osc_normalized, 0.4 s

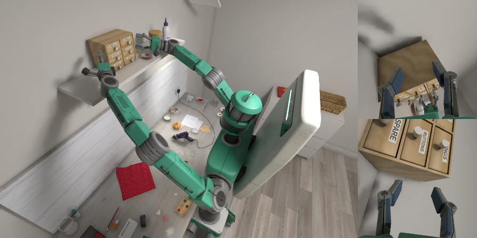R 756 -185 980, 82 55 18, -22 1 98, 58. L 760 102 981, 80 -57 18, -22 0 98, 58. Base. Camera 20 653 1386, 33 -64 -70, -87 -48 3

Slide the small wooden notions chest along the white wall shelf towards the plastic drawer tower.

[0.085, 0.158, 0.002, 0.016, 0.004, -0.068, -0.01, 0.082, -0.189, 0.010, -0.011, -0.004, 0.040, 0.00, 0.000, 0.000, 0.000]
